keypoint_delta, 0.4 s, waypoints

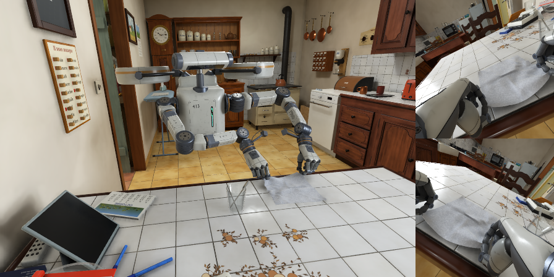R 233 481 848, 28 96 -7, 20 -13 -97, 0, tips 18 38 106, 19 51 107, 7 45 62, -10 43 56, -22 42 51. L 403 483 879, -23 96 -15, -16 11 98, 0, tips 18 -38 106, 20 -49 107, 6 -44 67, -10 -42 59, -21 -40 53. Camera 1260, -1 32 95, 100 4 0

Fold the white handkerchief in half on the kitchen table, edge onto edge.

R500510512495502509497502500t501506497i501493496m500500501r500499500l500500500 L499510511499500507499501506t500498499i500502499m500500500r500500499l501500500
